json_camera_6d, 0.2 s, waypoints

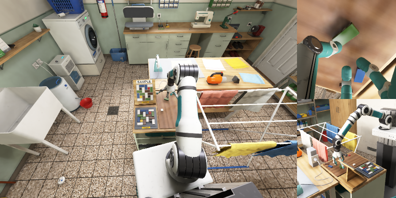R 206 -37 1090, 4 65 76, 44 -70 57, 35, tips 0 -25 146, 113 -36 129, 15 21 147, -15 21 147, -113 -37 129. Base. Camera 885, 0 -63 -78
{"arm": {"position": [0.206, -0.037, 1.090], "rotation": [-0.898, -0.312, 0.310, 0.438, -0.697, 0.568], "gripper": 0.035, "thumb": [0.000, -0.025, 0.146], "index": [0.113, -0.036, 0.129], "middle": [0.015, 0.021, 0.147], "ring": [-0.015, 0.021, 0.147], "little": [-0.113, -0.037, 0.129]}, "base": [0.000, 0.000, 0.000]}

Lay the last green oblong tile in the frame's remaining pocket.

{"arm": {"position": [0.190, -0.020, 1.093], "rotation": [-0.921, -0.299, 0.250, 0.390, -0.714, 0.581], "gripper": 0.035, "thumb": [0.000, -0.025, 0.147], "index": [0.113, -0.036, 0.129], "middle": [0.015, 0.021, 0.147], "ring": [-0.015, 0.021, 0.147], "little": [-0.112, -0.037, 0.129]}, "base": [0.000, 0.000, 0.000]}
